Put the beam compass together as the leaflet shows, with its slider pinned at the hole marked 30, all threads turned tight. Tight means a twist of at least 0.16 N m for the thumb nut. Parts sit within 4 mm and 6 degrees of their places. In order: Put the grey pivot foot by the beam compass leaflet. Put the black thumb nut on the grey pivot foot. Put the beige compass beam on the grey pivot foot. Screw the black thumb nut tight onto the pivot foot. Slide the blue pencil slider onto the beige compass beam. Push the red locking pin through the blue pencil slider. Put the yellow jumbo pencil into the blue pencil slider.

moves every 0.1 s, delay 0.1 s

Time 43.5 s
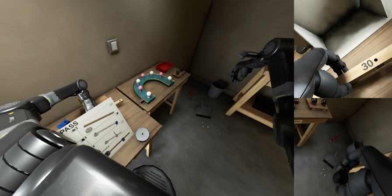C547 R628586367510599491519507598022t515527624i524563625m506565625r490542556l478542551e600563276 L404647347494600495434500575019t515470624i523436625m506436625r490458556l478459551e382573300 E525547

R484518495500502498500 L516468524507487494500
R481520495500503497500 L523465533508487493500
R481520495500504497500 L526466538508489493500
R481520495500504497500 L528468539507490493500
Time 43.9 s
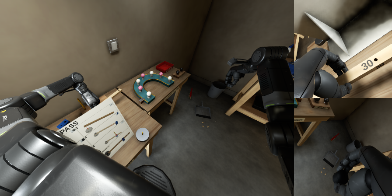C547 R621594366513599491523506597022t515527624i524563625m506565625r490542556l478542551e600573274 L411635358503600504422500563019t515470624i523436625m506436625r490458556l478459551e383573302 E525547

R481520494500504497500 L530468540507491493500
R482520493501504496500 L531470539506492494500
R482520492502504496500 L532470539506492495500
R483521491503504497500 L533471538506492495500
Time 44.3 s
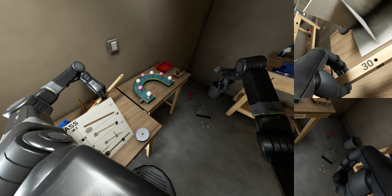C547 R613602363517598491529504596022t515527624i524563625m506565625r490542556l478542551e599583270 L424623375511599513415502553019t515470624i523436625m506436625r490458556l478459551e392579311 E525547

R484520491504504498500 L534471537505493495500
R484521489505503498500 L535470536504493495500
R485521488506502498500 L536469534504494495500
R485522487507501498500 L538468533504493495500
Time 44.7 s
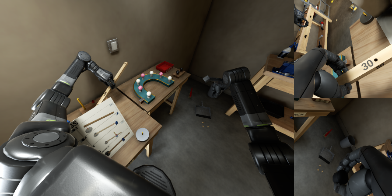C547 R606611360520598496533497594022t515527624i524563625m506565625r490542556l478542551e598593264 L438612391516597520410506544019t515470624i523436625m506436625r490458556l478459551e405578322 E525547

R486521486508500499500 L540468531503493495500
R487521484509499500500 L541467527501493496500
R489521483511499501500 L542465523501494497500
R490521482512498502500 L544464519500494497500
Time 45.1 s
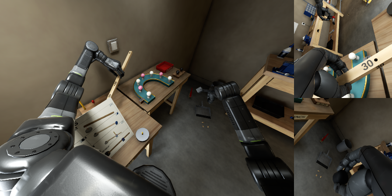C547 R601620355522597508533485593022t515527624i524563625m506565625r490542556l478542551e599604254 L454599403520595524407511536019t515470624i523436625m506436625r490458556l478459551e418573332 E525547

R491521480512497502500e504522463 L545463513499493497500
R491520479512497501500e504520462 L546462505497493498500
R491520479513497501500 L547460498496493499500e520484509
R492519480512498501500 L546461489495494500500
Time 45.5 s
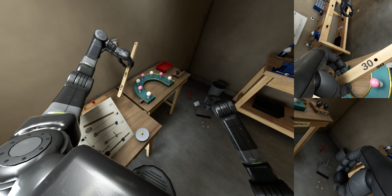C547 R596629349520595525530470590022t515527624i524563625m506565625r490542556l478542551e599613238 L472585408521595522405515527019t515470624i523436625m506436625r490458556l478459551e429566337 E525547

R494516482510499500500 L543461481495495500500
R496511487507500500500 L541464473495496500500
R498505493 L538465468495496500500
L535468464495497501500
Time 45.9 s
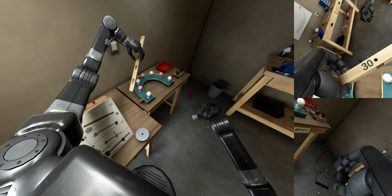C547 R594635343519591537529459586022t515527624i524563625m506565625r490542556l478542551e597618229 L489570400519597517403516519019t515470624i523436625m506436625r490458556l478459551e433565339 E525547

L533469461496498501500t501477492r500499500l500499500
L528474465
L520481473
L511487483499500500500
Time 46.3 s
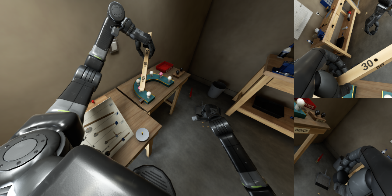C547 R594635343519591537529459586022t515527624i524563625m506565625r490542556l478542551e597618229 L502559386517598513402515516019t515470624i523436625m506436625r490457556l478458551e436564340 E525547

L504494492
hold
hold
hold
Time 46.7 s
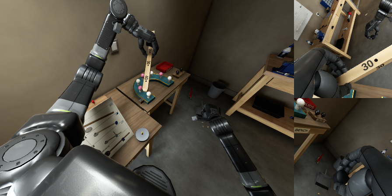C547 R594635343519591537529459586022t515527624i524563625m506565625r490542556l478542551e597618229 L503557383517598513402515515019t515470624i523436625m506436625r490457556l478458551e436564340 E525547

hold
B499500505
B497500515
B494499526
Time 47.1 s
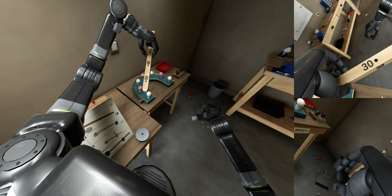C547 R594635343519591537529459586022t515527624i524563625m506565625r490542556l478542551e597618229 L503557383517598512402515515019t515470624i523436625m506436625r490457556l478458551e435564339 E525547

B491499537
B489499546
B487499556
B485498563
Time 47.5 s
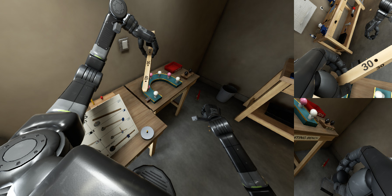C547 R594635343519591537529459586022t515527624i524563625m506565625r490542556l478542551e597618230 L503557383517598513402515515019t515470624i523436625m506436625r490457556l478458551e433564337 E525547

B484498569
B483498575
B482497579
B481497582
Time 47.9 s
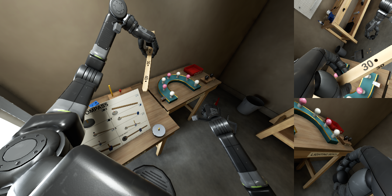C547 R594635343519591537529459586022t515527624i524563625m506565625r490542556l478542551e597618231 L503557383517598512402515515019t515470624i523436625m506436625r490457556l478458551e433564336 E525547

B481497582
B481497582
B481497579
B482498575
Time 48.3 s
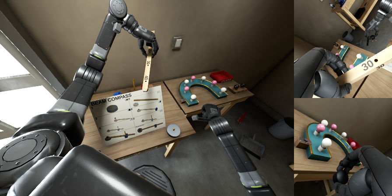C547 R594635343519591537529459586022t515527624i524563625m506565625r490542556l478542551e597618231 L503557383518598512402516515019t515470624i523436625m506436625r490457556l478458551e433564337 E525547

B484498570
B486498564
B487499555
B489499546
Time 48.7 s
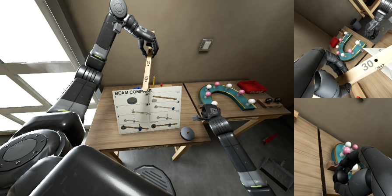C547 R594635343519591537529459586022t515527624i524563625m506565625r490542556l478542551e598618230 L504557384518598512402516515019t515470624i523436625m506436625r490457556l478458551e435564338 E525547

B491499538
Rt502532487i497482493 B494499528
B496500517
hold
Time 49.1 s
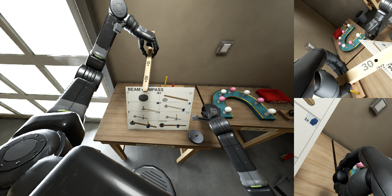C547 R594635344519591537529459586022t515527624i524563625m506565625r490542556l478542551e598618230 L504557384518598513402516515019t515470624i523436625m506436625r490457556l478458551e436564340 E525547

hold
hold
hold
hold
